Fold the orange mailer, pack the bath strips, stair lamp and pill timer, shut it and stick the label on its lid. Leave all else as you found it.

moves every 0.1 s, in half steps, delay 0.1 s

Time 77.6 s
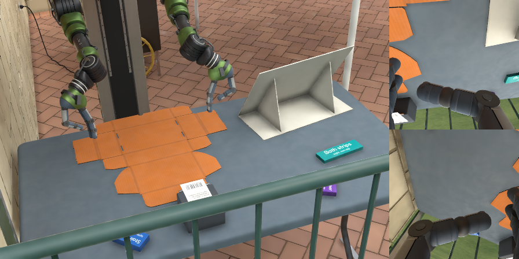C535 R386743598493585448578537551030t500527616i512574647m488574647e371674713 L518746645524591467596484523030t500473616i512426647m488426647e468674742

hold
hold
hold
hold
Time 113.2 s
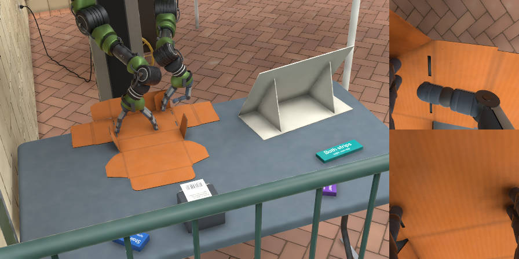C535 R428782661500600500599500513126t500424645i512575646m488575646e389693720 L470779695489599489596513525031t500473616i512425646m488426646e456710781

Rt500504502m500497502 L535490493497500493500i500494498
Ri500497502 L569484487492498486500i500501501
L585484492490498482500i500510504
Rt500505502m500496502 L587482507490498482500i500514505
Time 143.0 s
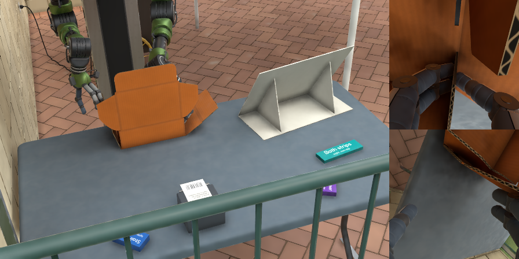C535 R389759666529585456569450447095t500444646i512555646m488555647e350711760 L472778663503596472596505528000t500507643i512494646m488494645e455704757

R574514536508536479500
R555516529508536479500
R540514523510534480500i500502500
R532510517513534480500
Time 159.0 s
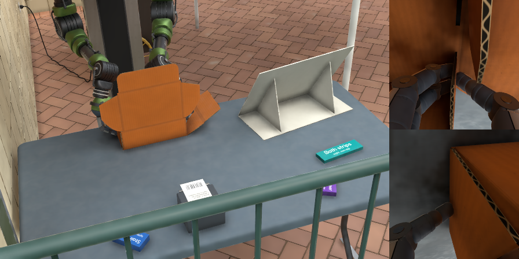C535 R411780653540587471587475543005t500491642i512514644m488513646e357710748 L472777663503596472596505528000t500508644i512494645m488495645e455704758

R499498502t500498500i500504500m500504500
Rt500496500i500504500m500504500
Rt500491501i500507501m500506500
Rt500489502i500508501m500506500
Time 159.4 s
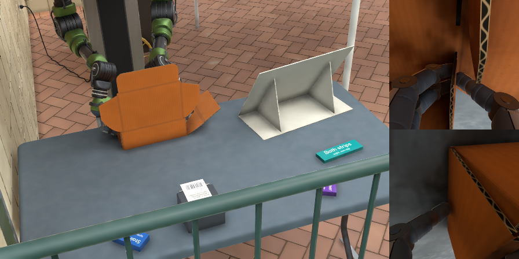C535 R411780654542586472585472544016t500487642i512520645m488519646e357710748 L472778663503596472596505528000t500508644i512494645m488495645e455704757

Rt500492502i500507502m500505500
Rt500495502i500505502m500503500
Ri500503501
Ri500499500
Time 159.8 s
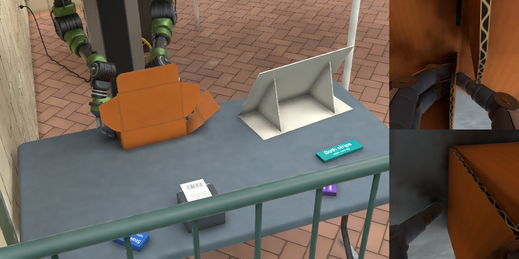C535 R411780654543586473585472544033t500477645i512529647m488526646e357710749 L472778663503596472596505528000t500508644i512494645m488495645e455704757

R500496500502500501500m500499500
R501478498512502507500i500497499m500498500
R503458495520502513500m500497500
R504442493529502518500i500497500
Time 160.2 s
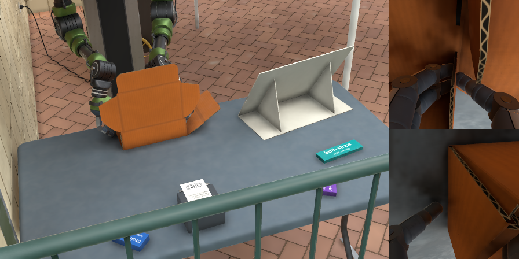C535 R410778654541588475586472543034t500476645i512528647m488526647e357710748 L472777663503596472596505528000t500508644i512494645m488495645e455704757

R504436493531502519500m500497500
R504434493533502518500m500497500
R506436494533502518500i500498500
R505436491535502519500
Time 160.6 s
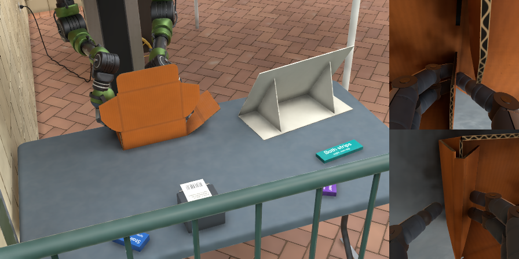C535 R411768653531595491589474537032t500476645i512527647m488524647e363708739 L472778663503596472596505528000t500508644i512494645m488495645e455704757

R504442493531502519500i500497499
R503458495522502514500i500499499
Ri500498500m500501500
R502492501i500498500
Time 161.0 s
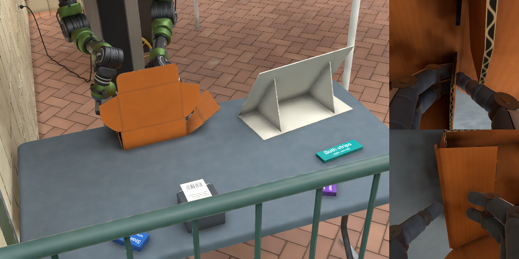C535 R411759652522597506592477532030t500476645i512525646m488522647e370703728 L472778663503596472596505528000t500508644i512494645m488495645e455704757

hold
Ri500499500
hold
R489500495
R470498488500498500500
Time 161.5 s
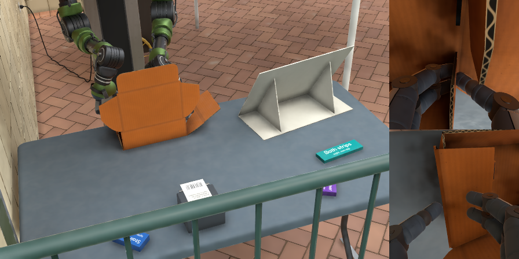C535 R412759652521597507592478532030t500476645i512523646m488523647e370703727 L472778663503596472596505528000t500508644i512494645m488495645e455704758

R463502484
R470508488
R483516494
R494520499
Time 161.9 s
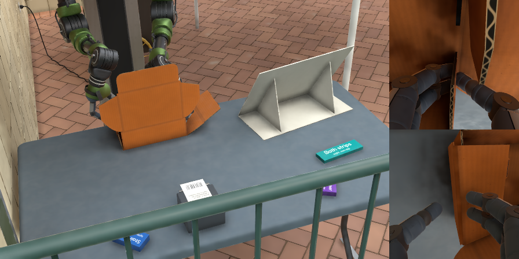C535 R406759650521597508592478532030t500476645i512523646m488523647e369703726 L472778663503596472596505528000t500508644i512494645m488495645e455704758

R500524500 Lm500516493
R503524502
R502530504
R502538504
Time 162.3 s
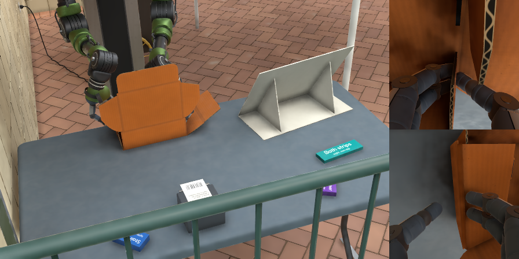C535 R406762650522597507592477533030t500476645i512523646m488523646e368703726 L472777663503596472596505528000t500508644i512494645m488495646e455704757

R501540503m500500501
R499540502i500501502
Ri500501503m500501503
Ri500501504
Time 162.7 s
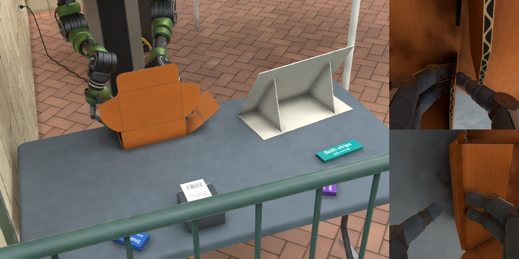C535 R407762650524597508591475533030t500476645i512523644m488523644e368703726 L472777663503596471596505528000t500508644i512494645m488495646e455704757

Rm500501504
Ri500501505
Rm500500504
hold
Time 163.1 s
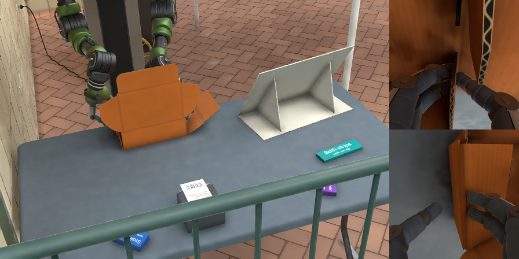C535 R407762650524597508591474533032t500476645i512525646m488525646e368703726 L472777663503596471596505528000t500508644i512494645m488495646e455704757

Ri500495502
Ri500491500m500492500
Ri500489499m500490499
Ri500488497m500489498
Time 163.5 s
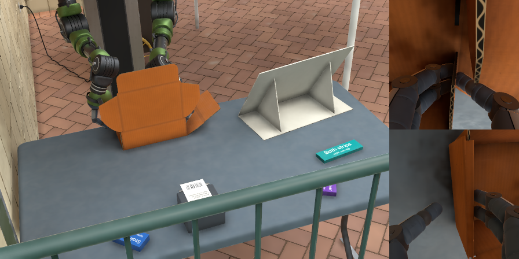C535 R408766650523597508591476533037t500476645i512531650m488530649e369703726 L473777663503596472596505528000t500508644i512494645m488495646e455704757

Ri500488496m500489497
Ri500488496m500489497
Ri500488496m500489497 Li500529479m500518492
Rm500489497
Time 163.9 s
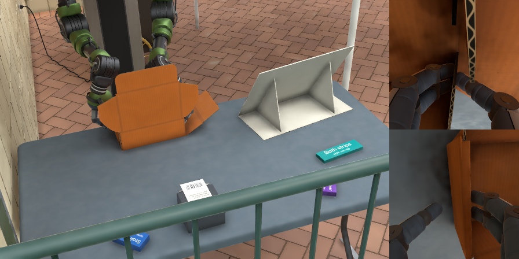C535 R407767650522597507592477532033t500476645i512526648m488526648e369703726 L472778662503596472596505528000t500508644i512494645m488494646e455704757

Ri500488496m500489497
R492500502m500489496
R492484502
R493466500i500488495m500489496
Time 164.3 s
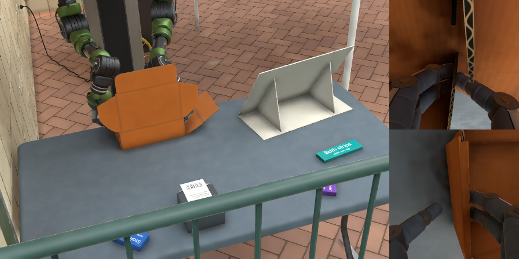C535 R407767650522597507592477532031t500476645i512524647m488524647e369703726 L472777662503596472596505528000t500507644i512494645m488494646e455704757

R493448500 Lt500478488m500519491
R496444500
R499458502i500498500m500498500
R502476501i500507503m500506502
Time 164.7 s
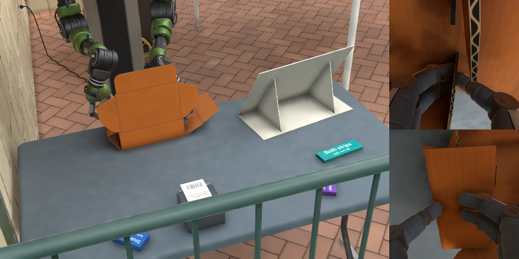C535 R406759650521597507592478532021t500476645i512514643m488515644e368703727 L472777662503596472596505528000t500507644i512494645m488494646e455704757

Ri500508503m500508502
Ri500507502m500506502
hold
hold
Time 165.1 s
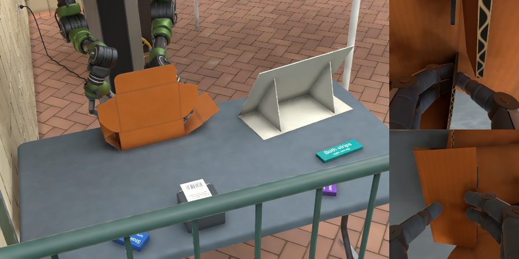C535 R406757650521597507592478532029t500476645i512522646m488522646e369703727 L472777662503596472596505528000t500507644i512494645m488494646e455704757

Rm500501500
hold
R504500500
hold
hold
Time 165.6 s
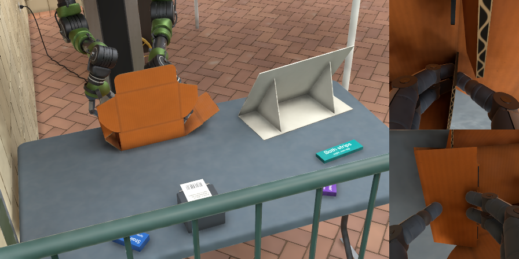C535 R407757650521597508592478532030t500476645i512523646m488522646e369703726 L472777662503596472596505528000t500507644i512494645m488494646e455704757

hold
R476500501491500476500t500496500i500504500m500504500 Lm500520490
R452502501480498452500t500488500i500512500m500512500
R439504504472494435500t500487500i500512500m500513500
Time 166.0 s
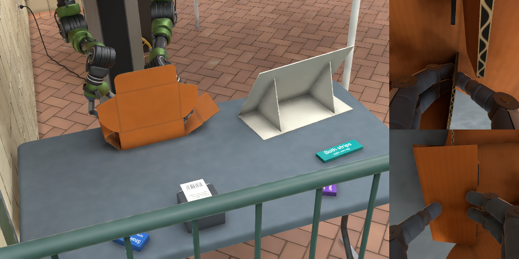C535 R405757649527596505590472533034t500474645i512525646m488525646e368703727 L472777662503596472596505528000t500507644i512494645m488493646e455704757

R447506505469492436500t500491500i500509500
R471526505476494455500
R494548506
R518546509494500491500
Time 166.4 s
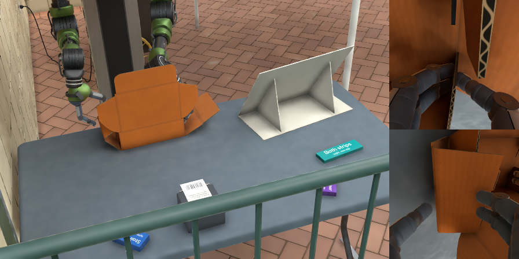C535 R398760650557582494576451542056t500463645i512535647m488536646e356709742 L472777662503596472596505528000t500507644i512494645m488494646e455704757

R533526511
R542510516499500502500
R545504518500500504500i500494500
R547502520499500506500i500493500
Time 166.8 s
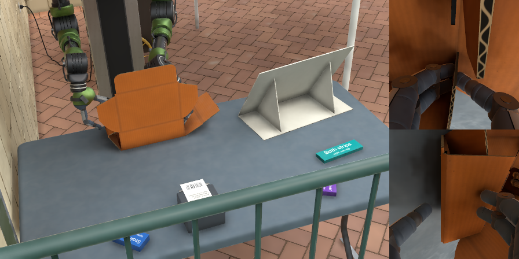C535 R403764651559580492575449543058t500463645i512541646m488536646e355709745 L472777662503596472596505528000t500507644i512494645m488494646e455704757

R547500520497502508500i500493500
R549498519i500494500
R546498517497502508500
R536500510493504515500
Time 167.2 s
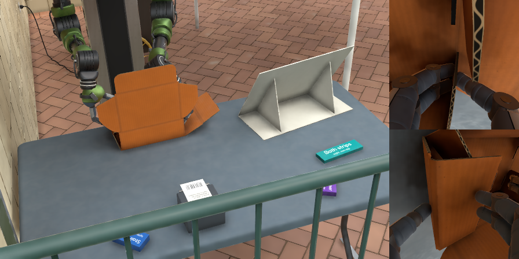C535 R411764654556582491577452543056t500462645i512534646m488536646e357709745 L472777662503596472596505528000t500507644i512494645m488494646e455704757

R524504508492508521500t500501500i500499500
R514506504490510527500i500500501
R511508502490510527500
R507506500494506522500i500500501
